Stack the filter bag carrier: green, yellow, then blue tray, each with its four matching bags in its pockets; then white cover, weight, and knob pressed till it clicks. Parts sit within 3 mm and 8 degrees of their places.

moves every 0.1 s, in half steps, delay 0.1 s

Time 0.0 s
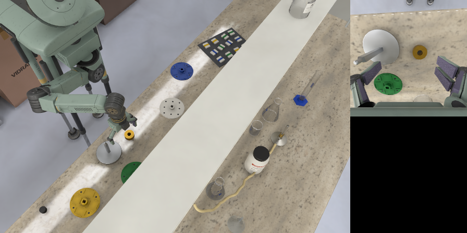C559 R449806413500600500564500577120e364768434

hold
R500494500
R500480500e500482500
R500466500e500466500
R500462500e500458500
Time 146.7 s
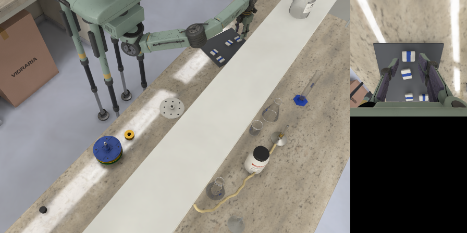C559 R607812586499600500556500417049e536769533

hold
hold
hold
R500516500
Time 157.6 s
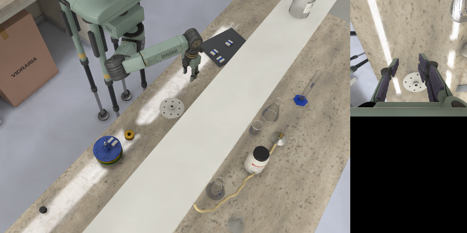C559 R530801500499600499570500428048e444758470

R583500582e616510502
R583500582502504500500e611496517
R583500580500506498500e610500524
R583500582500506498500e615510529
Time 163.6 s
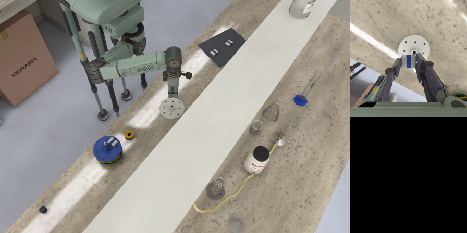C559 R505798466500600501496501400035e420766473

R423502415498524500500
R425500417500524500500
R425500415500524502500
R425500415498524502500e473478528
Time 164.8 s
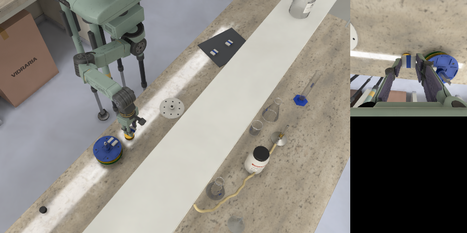C559 R457798413501600501448501415035e405766481

R431506417498510500500
R442510432498506500500
R458512449
R475510466
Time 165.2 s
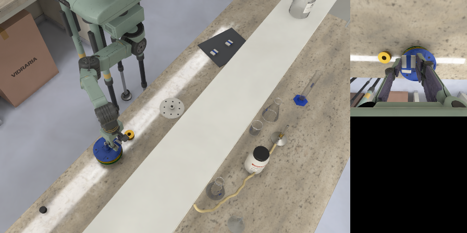C559 R443799397501600501441501419035e412768476

R488508480
R496506491
R500504498
R502502500
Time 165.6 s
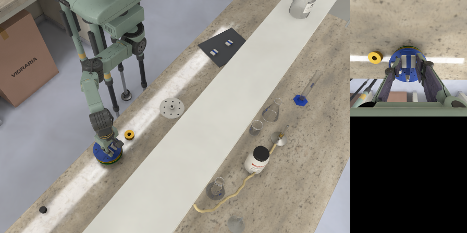C559 R439801392500600500441500419035e414769474

hold
hold
hold
R500516502
R501530504
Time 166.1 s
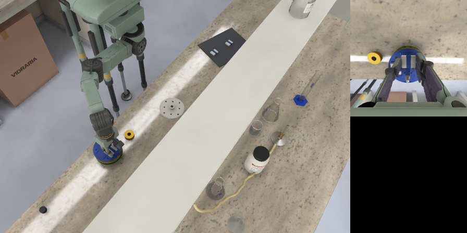C559 R439801392500600500441500419035e414769474

R501534504
R500526502
R500518502
R500512500500500500513
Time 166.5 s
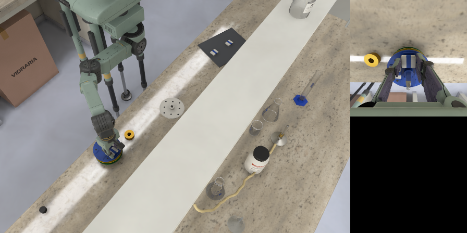C559 R439807393500600500441500419035e411771475

hold
R500502500
hold
hold
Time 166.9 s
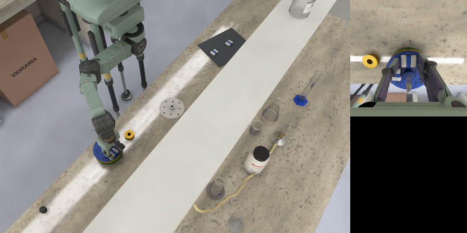C559 R439809393500600500441500419049e411772475

hold
R502488500
R507474505
R524468520
R542472537
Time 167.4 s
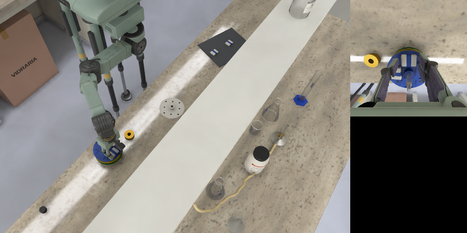C559 R440806393500600500441500419048e411771475

R560476560
R572480576
R578486587
R579492591502502500500
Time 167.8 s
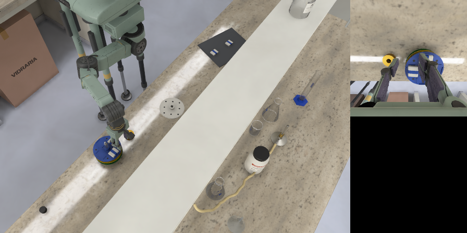C559 R451801404500600499441499419048e407768479

R575498592
R575500592502502498500
R577500595502502498500
R577498591502504500500
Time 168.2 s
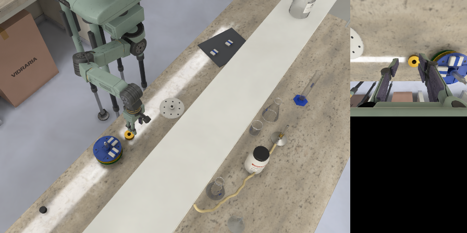C559 R466800423499600499440499420048e404765483

R577500593
R577500593e515498491
R577500595502502498500e520500486
R577500593e527502481
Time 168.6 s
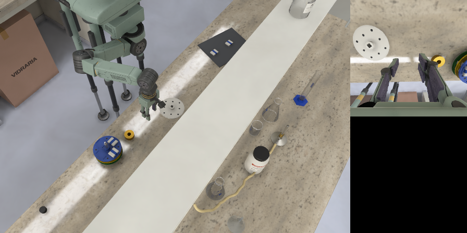C559 R482800442499600499439499421048e405762483

R577500593502502498500e535496479
R577500593502502500500
R577500593502504500500e552494474
R577500593e561502468
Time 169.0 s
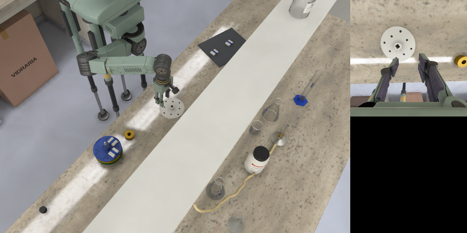C559 R497800461500600499437499422048e412761479

R575502592e564496473
R577500591502502498500
R577500593e580484481
R577500593502502500500e591494476
